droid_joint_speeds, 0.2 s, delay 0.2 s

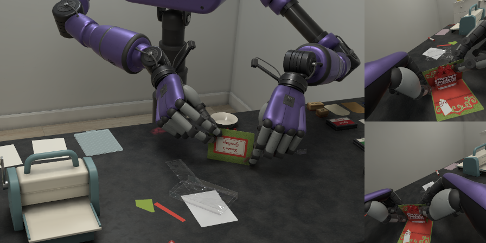R joints 72 -11 -88 64 19 -31 118, 795 485 93, -1 82 -57, 99 7 8, 0, tips 27 70 217, 41 91 219, 11 92 219, -18 75 98, -39 73 89. L joints 12 54 0 107 48 -62 37, 776 621 30, 19 -26 -95, -95 -29 -11, 0, tips 27 -69 217, 29 -91 220, 11 -76 127, -17 -71 114, -37 -69 102. Torso joints 403. Camera 2283 968 875, -84 -33 -43, -39 92 6

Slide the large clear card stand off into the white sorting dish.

[0.00, 0.00, 0.00, 0.00, 0.00, 0.00, 0.00, 1.00, 0.000, 0.000, 0.000, 0.000, 0.000, 0.000, 0.000, 0.000, 0.000, 0.000, 0.000, 0.000, 0.000, 0.000, 0.000, -0.01, 0.02, 0.02, -0.03, 0.03, 0.02, -0.03, 1.00, 0.000, 0.000, 0.000, 0.000, 0.000, 0.000, 0.000, 0.001, -0.017, -0.005, -0.002, -0.016, 0.002, -0.003, -0.014, 0.000]
